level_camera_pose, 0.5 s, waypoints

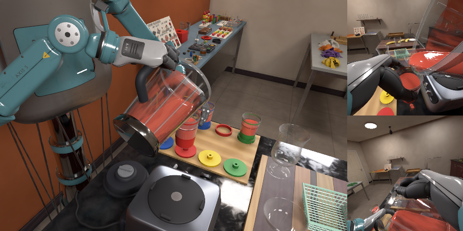R 7 213 523, 54 57 62, 82 -19 -54, 0, tips 45 54 117, 21 40 67, 5 40 65. L 63 409 590, -13 79 -60, -98 0 21, 66, tips 14 -6 124, 21 -88 126, 4 -86 125. Base. Camera 651, 3 56 83, 100 -5 0
R502553381554557562582481446000t500500500i500500500m500500500 L516602397487579440402500521066t500500500i500500500m500500500 B500500500

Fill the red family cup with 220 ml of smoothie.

R501553381553559560582481446000t480515494i500503497m500502497 L516602398487579440402500521052t501482499i500513500m500507499
